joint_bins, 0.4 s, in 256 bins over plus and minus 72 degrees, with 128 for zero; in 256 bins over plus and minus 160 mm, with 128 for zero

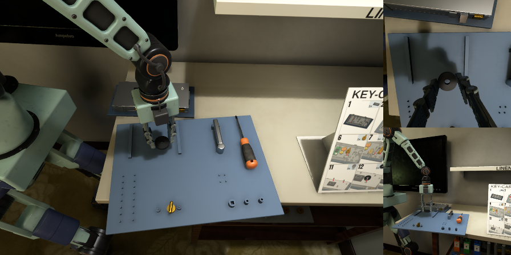R joints 17 24 39 129 -28 34 -77, 377 110 70, 1 0 -100, 86 51 0, 42. Torso joints 310. Base. Camera 506 -228 613, -7 59 -81, 99 17 3

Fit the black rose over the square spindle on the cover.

104 128 135 121 131 136 146 68 128 128 128 128
